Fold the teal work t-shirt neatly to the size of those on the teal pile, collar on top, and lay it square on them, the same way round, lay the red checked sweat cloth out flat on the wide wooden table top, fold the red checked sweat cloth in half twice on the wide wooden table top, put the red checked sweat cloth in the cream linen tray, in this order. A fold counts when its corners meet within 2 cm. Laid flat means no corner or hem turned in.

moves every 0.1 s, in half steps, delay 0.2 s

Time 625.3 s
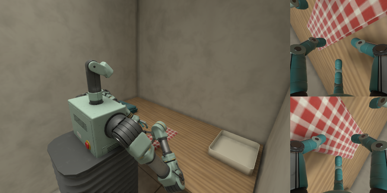C521 R526664465502574567557444560060t500462647i533519647m467519647e540660370 L501664491568573505443557440060t500538647i533481647m467481647e409607534

B469494501
B455490502
B445488502
B442487501
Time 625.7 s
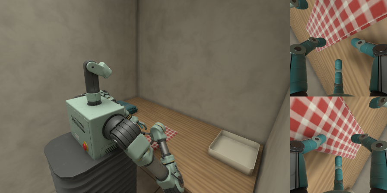C521 R522665460502574567557444560060t500462647i533519647m467519647e537660365 L497665486567574505443556440060t500538647i533481647m467481647e406607529

B445488501
B454490501
B468494501
B485497501
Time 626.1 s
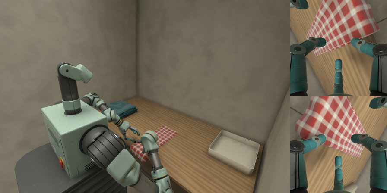C521 R509663438502574568556443560060t500462647i533519647m467519647e525660346 L483664464568573506444557440060t500538647i533481647m467481647e394607509

hold
hold
hold
hold
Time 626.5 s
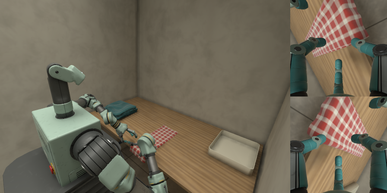C521 R506664434501574567557444560060t500462647i533519647m467519647e521660339 L480664460568574506444557440060t500538647i533481647m467481647e389607502

hold
hold
hold
hold
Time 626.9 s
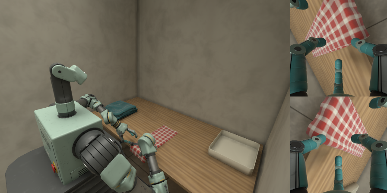C521 R506664434501574568556444560060t500462647i533519647m467519647e521660339 L480664460568573506444557440060t500538647i533481647m467481647e389607502

hold
hold
hold
R497498495501500498500t500499500i501501500m500501500 L497498495501500498500t500501500i501500500m499500500
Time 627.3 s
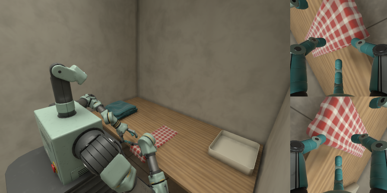C521 R506664435501574567557444560060t500462647i533519647m467519647e521660339 L481664460567574506444556440060t500538647i533481647m467481647e389607502

R495502493503500497500t500498500m499501500 L495502493503500497500t500502500i502499500m498499500
R492506491507500495500 L493506489507500495500
R487508487509500492500t500498500i502501500m498501500 L491508485509500492500t500502500m498499500
R484512482510500490500t500499500 L488512480510500490500
